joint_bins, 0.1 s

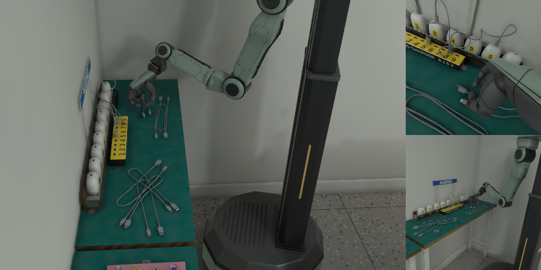R joints 17 12 97 29 -88 -20, 590 -19 29, -17 28 -95, 96 25 -10, 4, tips 22 40 129, 24 73 130, 8 52 90, -13 48 80. Torso joints 655. Base. Camera 91 1732 1114, 11 -82 -56, -99 -16 4

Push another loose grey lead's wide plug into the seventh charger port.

131 126 126 136 132 122 9 128 128 128 128 128 128 128 128 128 128 128 128 128 128 128 128
